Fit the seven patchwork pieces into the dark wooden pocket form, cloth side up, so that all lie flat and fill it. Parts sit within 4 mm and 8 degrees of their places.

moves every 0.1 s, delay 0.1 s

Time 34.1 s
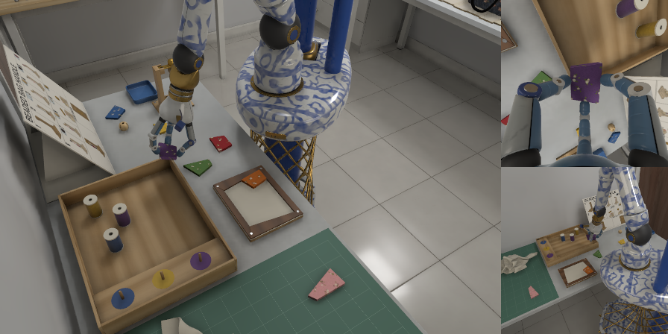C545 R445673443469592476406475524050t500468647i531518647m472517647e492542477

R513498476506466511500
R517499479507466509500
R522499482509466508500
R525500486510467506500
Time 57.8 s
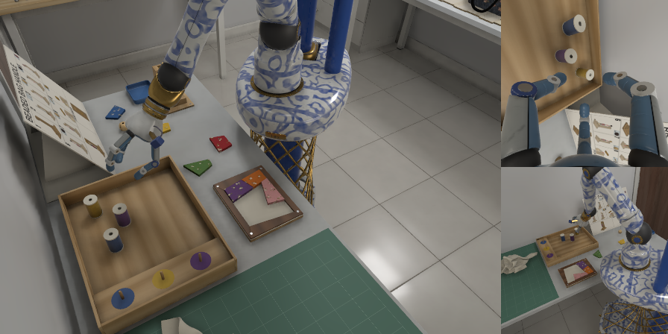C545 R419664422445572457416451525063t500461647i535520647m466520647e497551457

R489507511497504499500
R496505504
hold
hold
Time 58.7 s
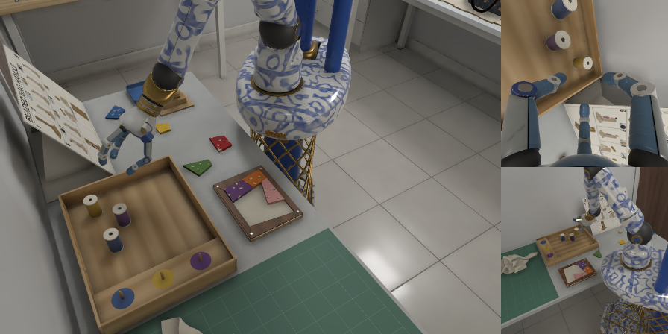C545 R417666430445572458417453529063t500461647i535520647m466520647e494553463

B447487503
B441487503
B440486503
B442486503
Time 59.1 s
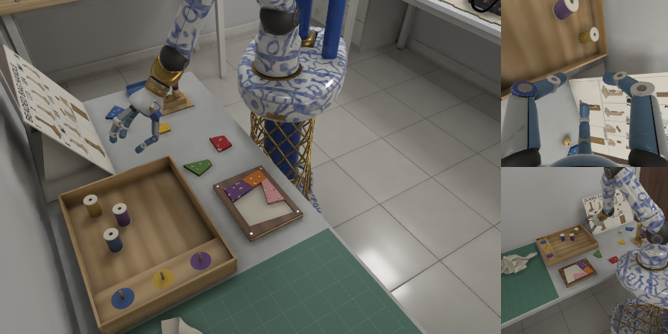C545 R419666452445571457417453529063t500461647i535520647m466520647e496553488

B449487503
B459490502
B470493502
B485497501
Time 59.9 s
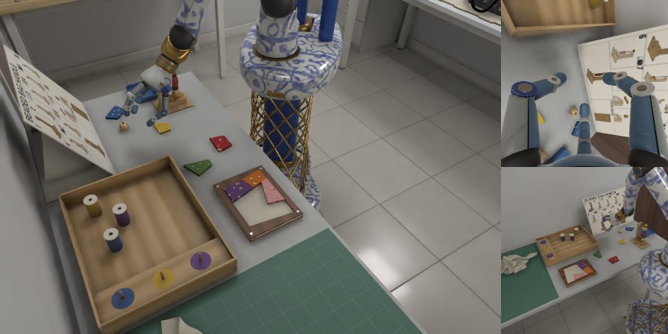C545 R420666474445571456416453528063t500461647i535520647m466520647e497553507

hold
R491499503499502498500
R480498507499505496500
R464502515498510497500
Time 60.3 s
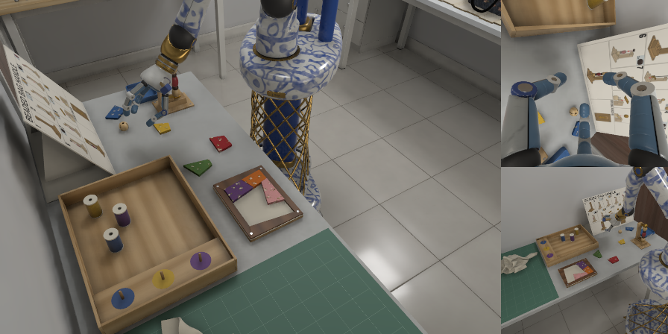C545 R417666475446572457416454530063t500461647i535520647m466520647e493552509

R454508521497513499500
R451515529496515502500
R451518537495516503500e471527490
R458519547497516500500e470523499
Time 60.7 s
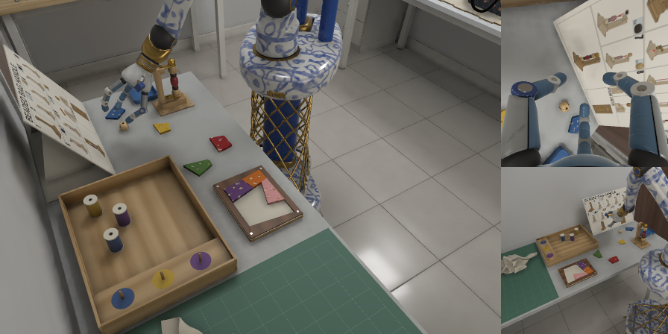C545 R398670485438571465423457548063t500461647i535520647m466520647e481561507

R469518550499515496500
R482513540500512492500
R492508524502507489500
R497504515503504488500
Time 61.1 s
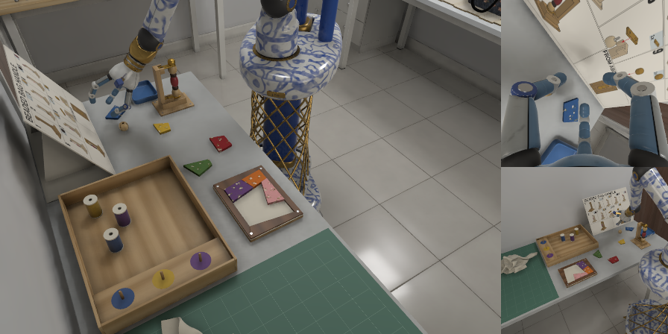C545 R387677503439575475431464562063t500461647i535520647m466520647e470563516

R498504513503503488500
R498505514503503488500
R496504514504503488500
R494501514504504486500
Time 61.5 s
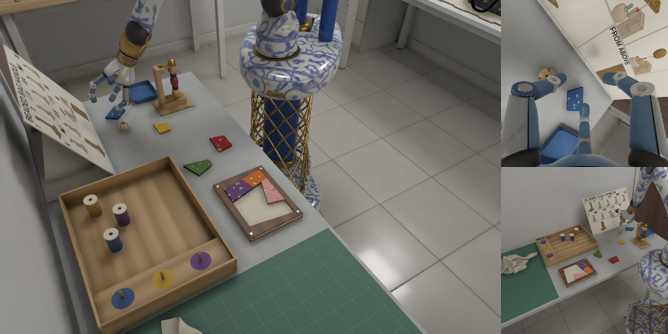C545 R386680509451586483428472564063t500461647i535520647m466520647e461561538

R494500514504504483500
R496501514504503481500
R498505512505503479500
R498507513506504478500
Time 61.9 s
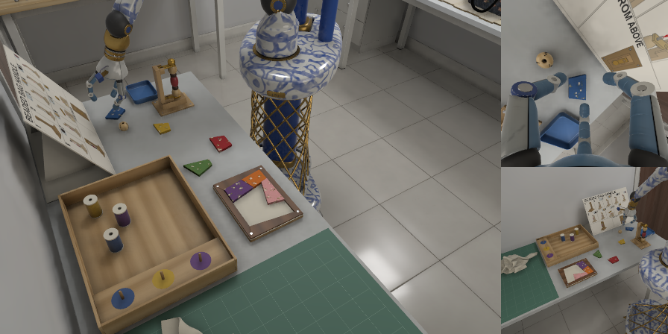C545 R385680516472596492427485566063t500461647i535520647m466520647e451571560

R499508514506505478500
R500508512504504484500
R500507507503502491500
R500504503
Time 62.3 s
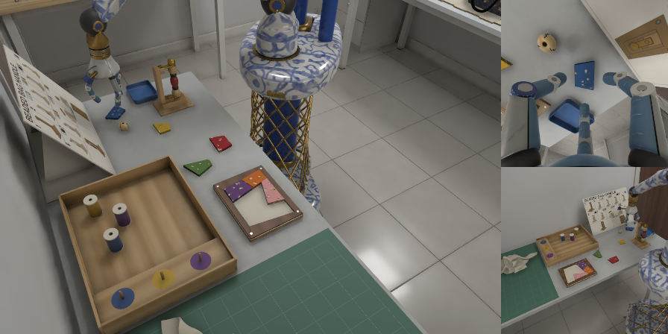C545 R385684521498600499429500570063t500461647i535520647m466520647e445582560

R501502501501501499500
hold
R500500500500500500500
hold
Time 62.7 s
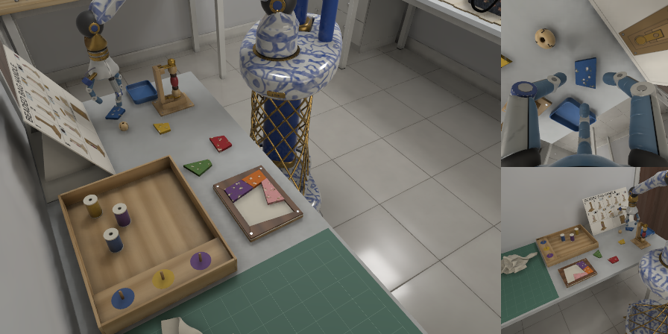C545 R385684522500600500429500571063t500461647i535520647m466520647e445583560

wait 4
R499500501
hold
R500500500
hold
hold
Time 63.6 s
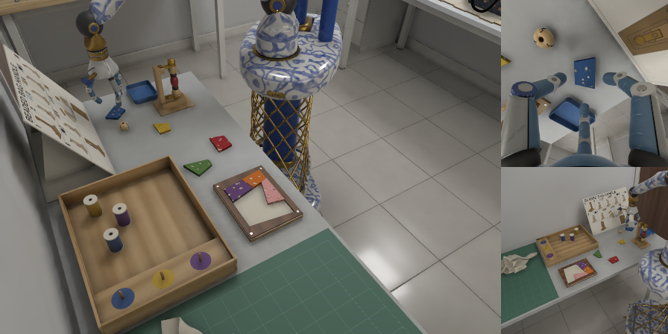C545 R385684522500600500429500571063t500461647i535520647m466520647e445583560

R500505501
R500512501
R500519501
R500523501
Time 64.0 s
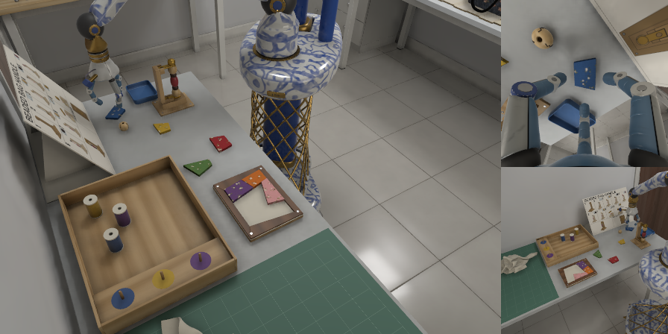C545 R385688522500600500429500570063t500461647i535520647m466520647e444586559

R500522501
R501517501
R500512500
R500508500
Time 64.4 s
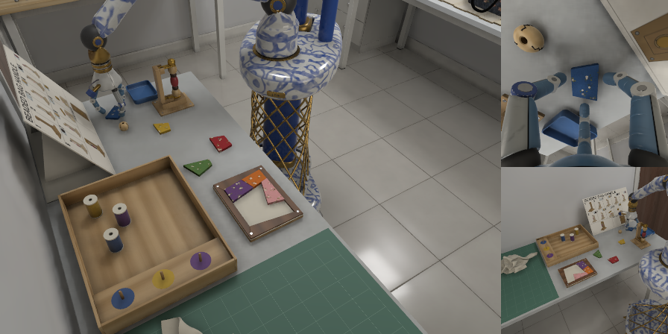C545 R385696523500600500429500571063t500461647i535520647m466520647e442589558

R500504500
hold
hold
Rt500504500i497498500m503498500
R500500500t500510500i492495500m508495500
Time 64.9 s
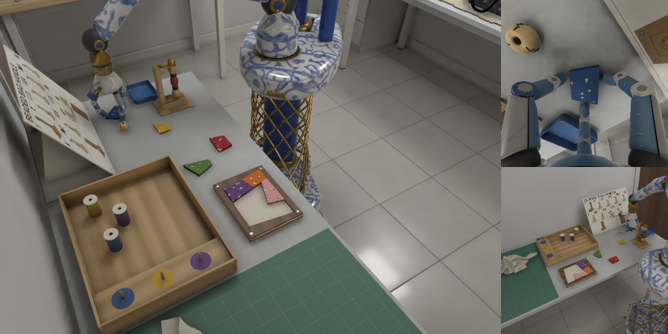C545 R385697523500600500429500571063t500461647i535520647m466520647e442590558

Rt500513500i489494500m511494500
Rt500513500i489494500m511494500
Rt500502499i498499499m502499499
Rt500503498i495497498m505497498
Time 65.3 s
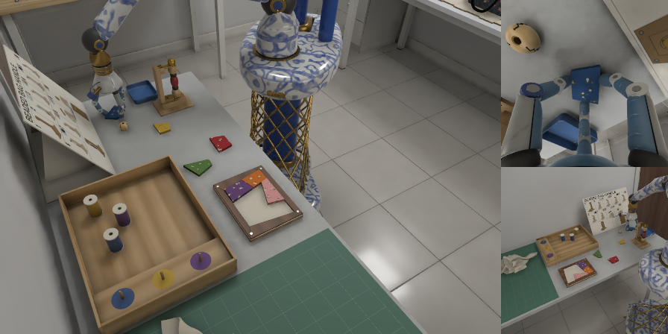C545 R385697523500600500429500571048t500470648i529517648m472517648e442590558

Rt500503497
hold
hold
hold
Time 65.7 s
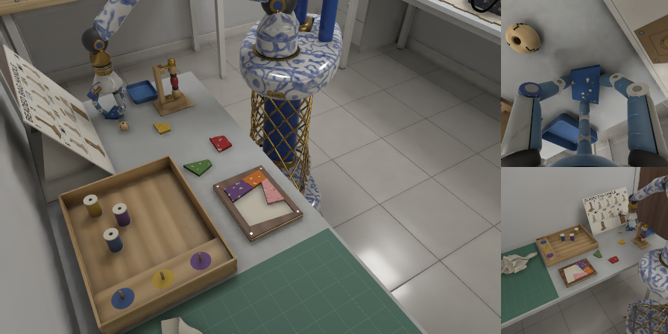C545 R385697523500600500429500571049t500469647i529517647m472516647e442590558

R501498500
R501495500
R500490500
R500486500e503493505
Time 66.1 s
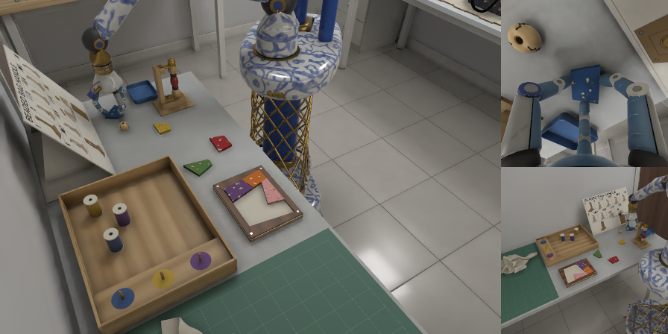C545 R385696523500600500429500571049t500469646i529517647m472516647e442589558

R500486500
R500490500
R500495500
R500498500
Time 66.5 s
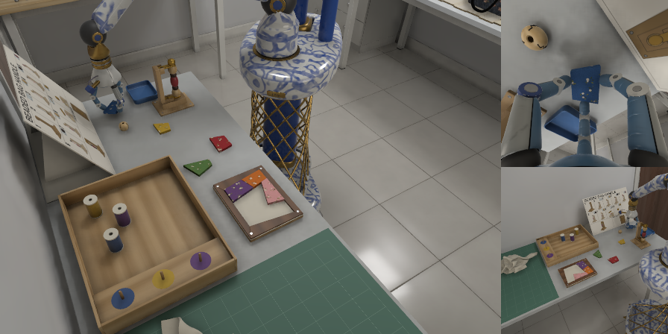C545 R385691522500600500429500571049t500469646i529517647m472516647e443586559

hold
hold
R505493496
R512485490500499500500
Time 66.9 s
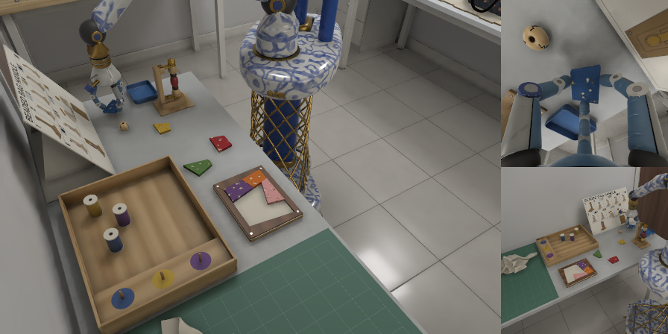C545 R386690522500600500429500571049t500469646i529517647m472516647e444585559

R525481479499497501500
R537483469499494504500
R545487463497487512500e524458489
R547490462494481519500e531454485
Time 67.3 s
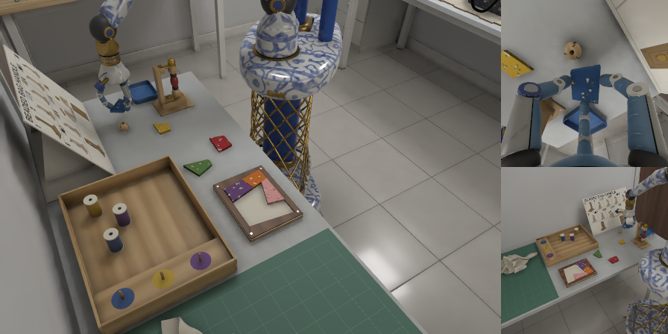C545 R397684512495600499425497566049t500469646i529517647m472516647e448576557

R536494473494484516500
R522497484495490510500
R512499490497493507500
R511499492498494506500
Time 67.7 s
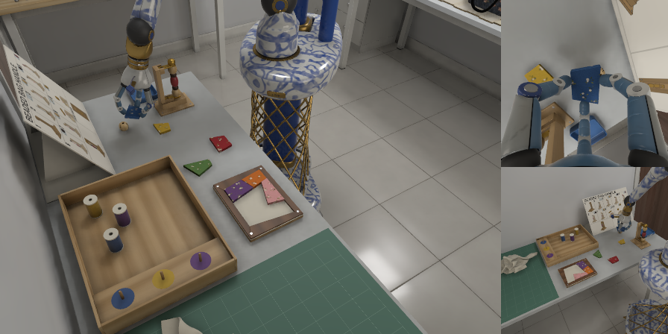C545 R409682501474596488414483549049t500469646i529517647m472516647e460560548

R512499492498494506500
R511499492497494507500e518488474
R516503492498494504500e523490461
R517503492498494504500e533492444
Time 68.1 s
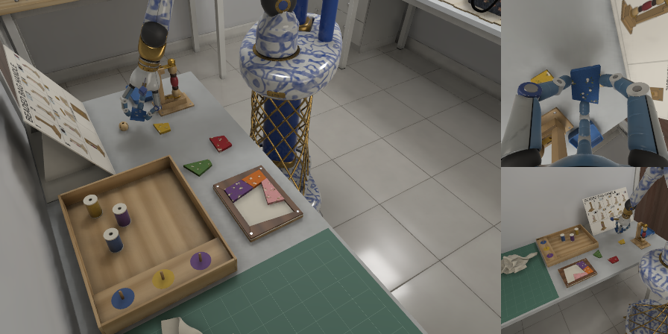C545 R415682498468593482412477542049t500469646i529517647m472516647e468555536

R515498488497492510500e543496433
R517495483496490514500e546500437
R520495481496488516500e541506448
R525497479496486516500i495496498m505498498e536510456
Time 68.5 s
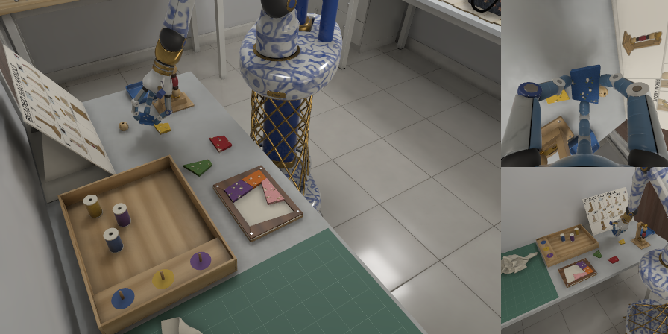C545 R423681490457585471411465531049t500469646i529517647m472516647e485555512

R534498471496481517500e537512459
R545499463498476517500e540514462
R550500458501474513500e540510472
R551500456504473509500
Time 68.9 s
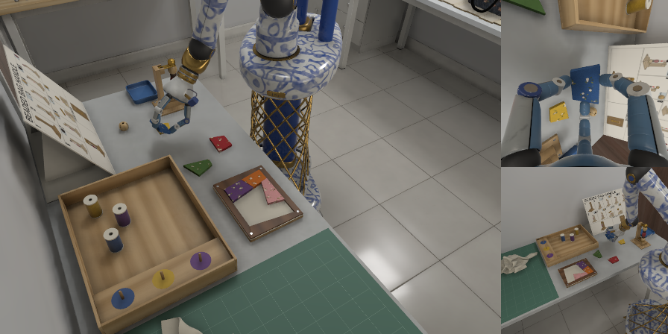C545 R440680475451574453416447504049t500469646i530516647m472517646e501559497

R551500457505473507500
R552500458505473506500
R553500458507473505500
R551500458510473503500e525493504
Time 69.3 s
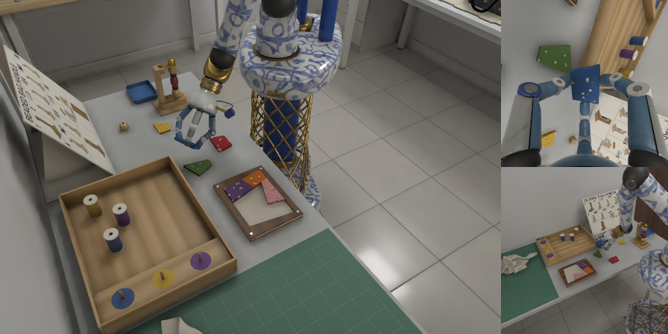C545 R462680457465574443427440467049t500469646i530516647m472517646e515558495

R550501459516473498500e507488512
R547502461521474494500
R532500472518481494500
R518499482513488496500
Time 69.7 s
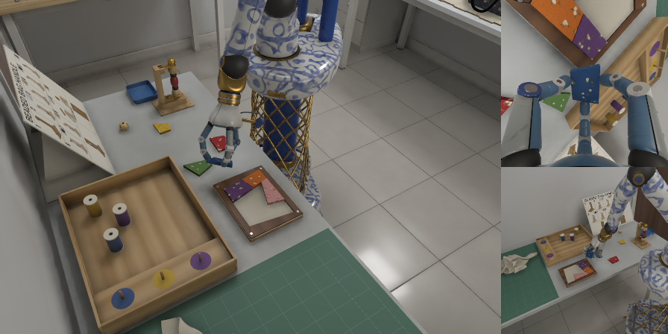C545 R481681442487588455443456431049t500469646i530516647m472517646e511554501

R514499485510491496500
R512497484509491496500
R511496485509491496500e443519512
R519499480514488494500e457531496
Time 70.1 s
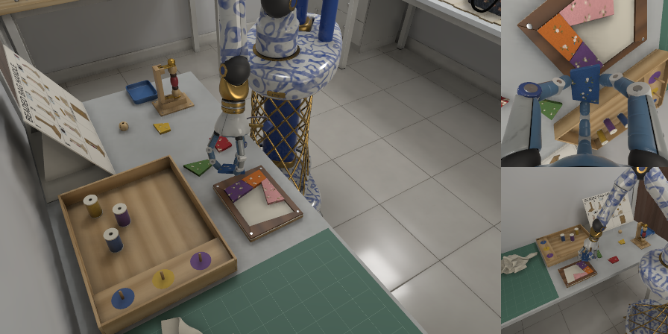C545 R487680436495594467452469418049t500469646i530516647m472517646e486558507

R531502470522483491500i494498498m503497499e465549477
R539504463524479490500
R545507459520477490500
R545512463513483493500
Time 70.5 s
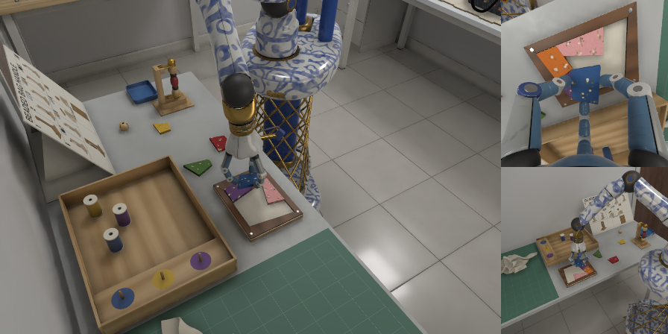C545 R503681422512599499476502403049t500469646i529517646m471516646e479581492

R539516470506492497500
R526515480
R514514488
R505510495
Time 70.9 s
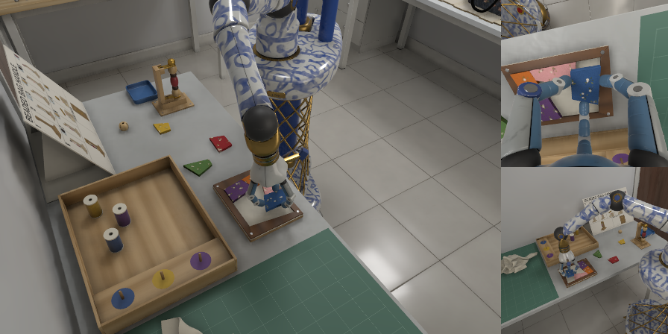C545 R515688413515599506483508402049t500469646i529517646m471516646e488593481

Ri496496499
hold
hold
R499501500
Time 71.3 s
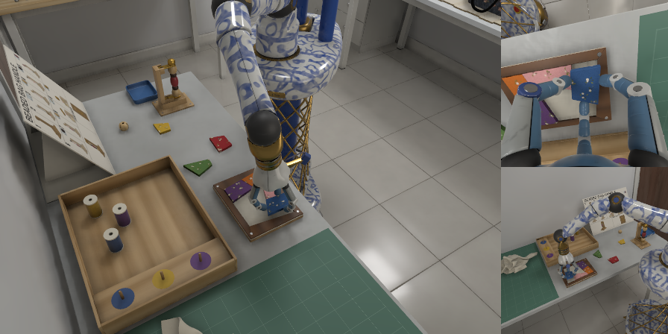C545 R515689412515599505483507402049t500469646i529517646m472516646e489594481

R499504500500500501500
R499507501
R500508501
R500507501
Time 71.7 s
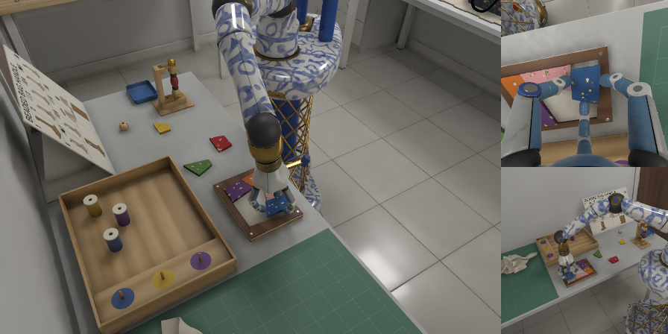C545 R515691412514599505483507402049t500469646i529517646m472516646e489595480

R500505500
R500503500
hold
hold
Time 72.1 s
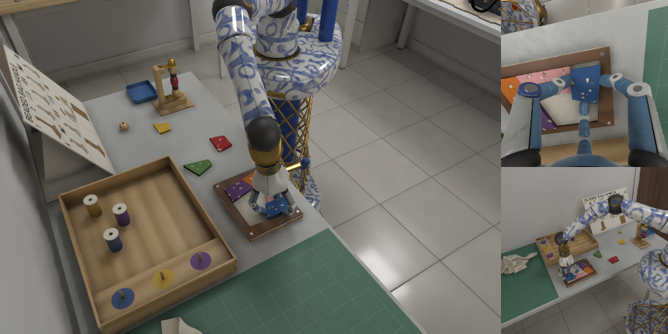C545 R515693412514599505483507402049t500469646i529517646m472516646e489596480

R500500500
hold
Rm505499499
hold
Rt500503499i497497499m503499499
Rt500501500i499499500m501499500
Rt500499500i500501500m499499500
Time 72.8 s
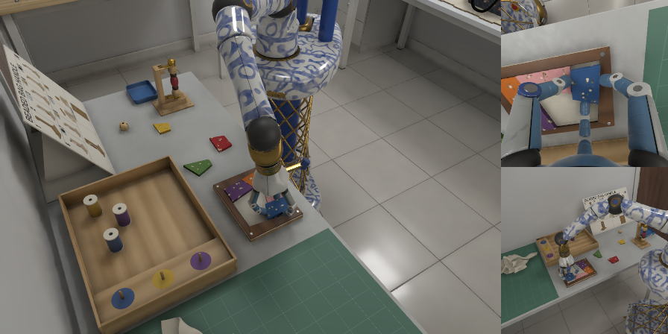C545 R515693412514599505483507402049t500469646i530517646m472517646e489596480

Rt500499500i501501500m498500500
Rt500498500i501501500m498501500
Rt500497500i502501500m497501500
Rt500496500i503502500m497502500
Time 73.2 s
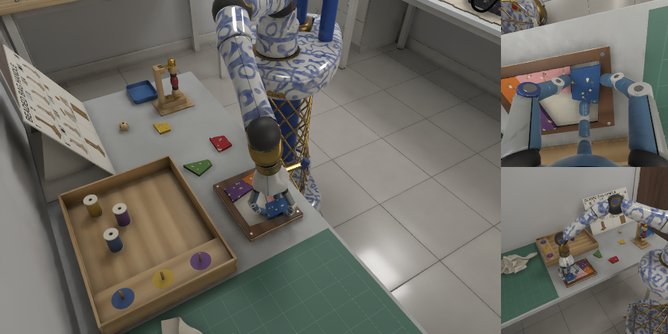C545 R515693412514599505483507402053t500467647i531518647m470517647e489596480

Rt500496500i502501500
hold
hold
Rt500499500
R503499500500500501500
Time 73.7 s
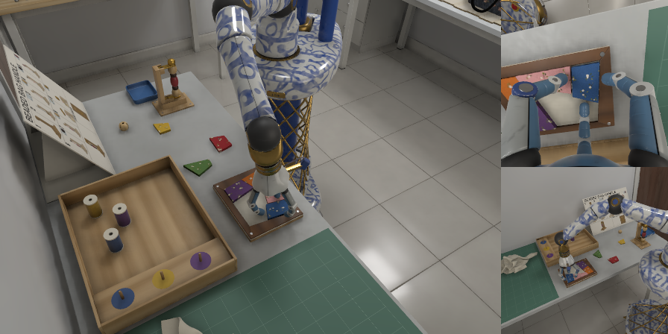C545 R515693412514599505483507402059t500462647i533519647m467519647e489596480

R505499500500500502500
R507499501e502500499
R506500501
R504500501
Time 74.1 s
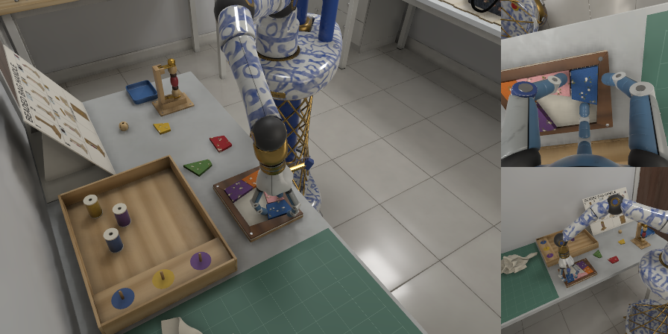C545 R517693413512599505483507402060t500462647i533519647m467519647e490596480

hold
R500498500
R498496500500500501500
R500492501497500507500
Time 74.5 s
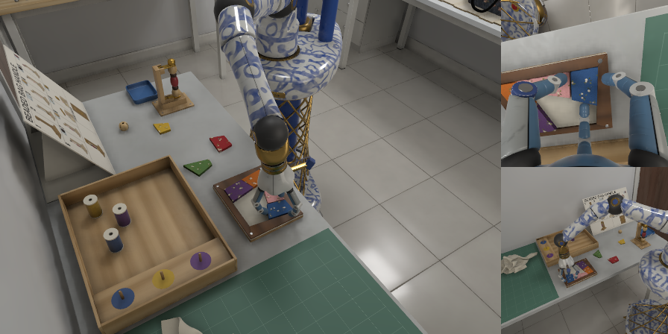C545 R517692413512599505483507402060t500462647i533519647m467519647e490595480

R503491501494500512500
R503494501495500510500
R501497501
hold
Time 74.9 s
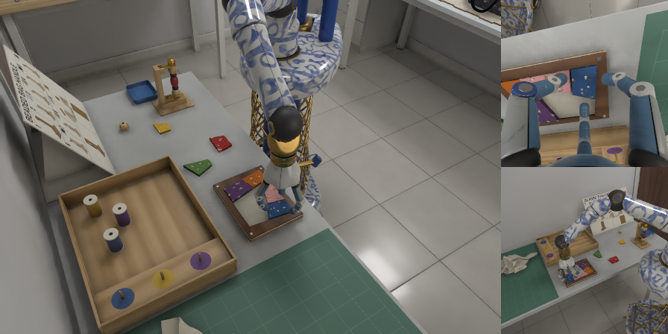C545 R518690413499600499482499402060t500462647i533519647m467519647e495588480

hold
R497494503497498500500
R492488506492497501500
R485486512483495502500
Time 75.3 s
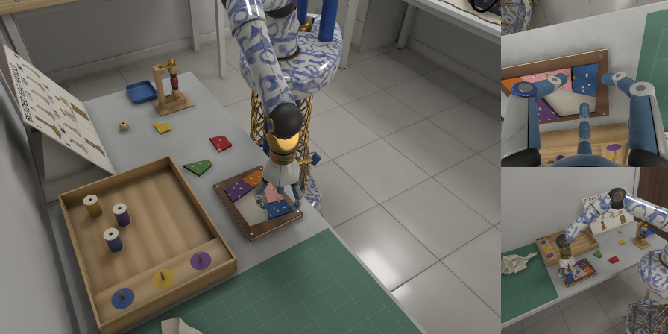C545 R516687414499600493485493401060t500462647i533519647m467519647e493583483

R481489516476493503500
R484493516480494503500
R490496512487496502500
R492498507491498503500
